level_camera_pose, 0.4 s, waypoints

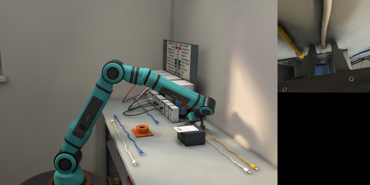R 310 606 1683, -32 69 65, -90 0 -44, 29. Camera 623, 0 24 97, 100 0 0
R577651671468569565410500456029

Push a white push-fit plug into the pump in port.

R577652671468570565410500456000
